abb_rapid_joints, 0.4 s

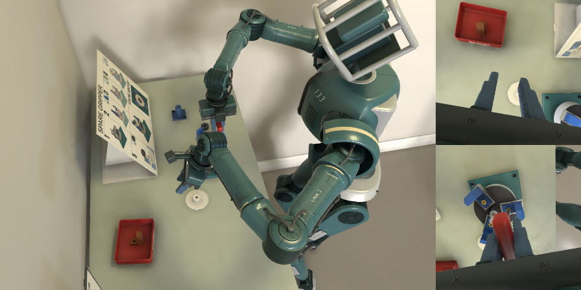R joints 100 5 -92 88 -80 90 149, 415 55 1043, 0 0 -100, -92 -40 0, 15. L joints 103 68 -96 119 -106 80 63, 478 301 1056, 45 7 -89, 17 -99 0, 32. Torso joints 421. Base. Camera 249 908 2006, 12 -63 -77, -98 -18 -1
T_ROB_R: MoveAbsJ [100.1,5.5,-91.7,88.0,-79.8,89.8,148.7], vmax, fine, tool0;
T_ROB_R: g_MoveTo 15.0;
T_ROB_L: MoveAbsJ [103.2,67.7,-96.4,119.2,-106.3,79.6,62.7], vmax, fine, tool0;
T_ROB_L: g_MoveTo 31.5;
Set_torso [420.7];
Set_base [0.0,0.0,0.0];

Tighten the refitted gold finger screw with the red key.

T_ROB_R: MoveAbsJ [100.4,5.4,-92.5,88.0,-79.6,89.1,161.5], vmax, fine, tool0;
T_ROB_R: g_MoveTo 0.0;
T_ROB_L: MoveAbsJ [103.2,67.6,-96.4,119.1,-106.3,79.6,62.6], vmax, fine, tool0;
Set_base [-0.3,0.0,0.0];
